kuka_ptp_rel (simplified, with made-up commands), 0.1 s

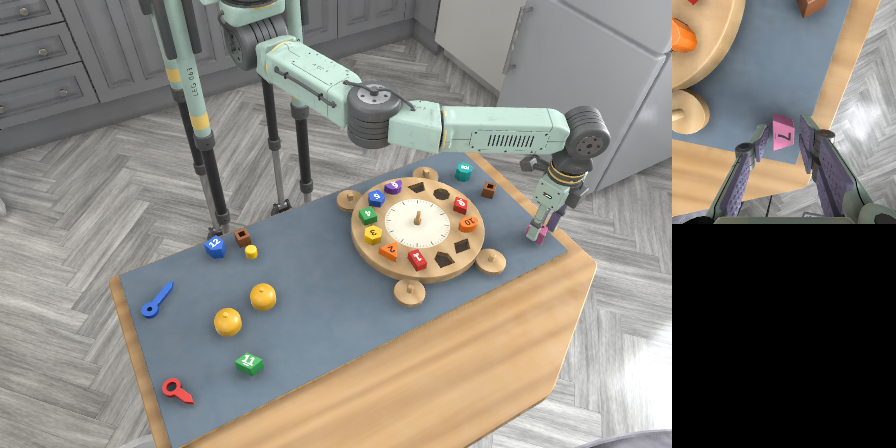R joints -7 91 -89 51 -90 91 -136, 797 371 43, 0 0 -100, -24 97 0, 39. Torso joints 579. Base. Camera 1205 -324 838, -58 31 -75, 47 88 0

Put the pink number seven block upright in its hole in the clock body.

PTP_REL {A1 -0.02, A2 0.03, A3 0.00, A4 -0.09, A5 0.01, A6 0.02, A7 -0.58}
GRIP(14.1)
